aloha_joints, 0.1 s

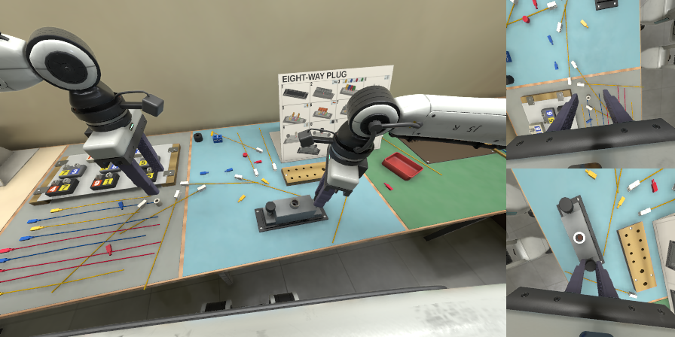R joints 95 56 -97 126 -89 86 4, 363 -212 81, 0 0 -100, 91 -41 0, 25. L joints 118 47 -113 111 107 -82 -26, 420 210 147, 0 0 -100, -100 -7 0, 61. Torso joints 280. Base. Head -6 50. Camera 147 -8 482, 64 -6 -76, -10 -100 0
[2.068, 0.822, -1.975, 1.946, 1.869, -1.428, -0.462, 0.47, 1.664, 0.971, -1.687, 2.193, -1.552, 1.508, 0.075, 0.20, 0.280, 0.000, 0.000, 0.000, -0.100, 0.870]

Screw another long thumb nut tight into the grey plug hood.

[2.068, 0.822, -1.975, 1.945, 1.869, -1.428, -0.462, 0.47, 1.652, 0.971, -1.676, 2.193, -1.557, 1.514, 0.520, 0.00, 0.279, 0.000, 0.000, 0.000, -0.098, 0.870]
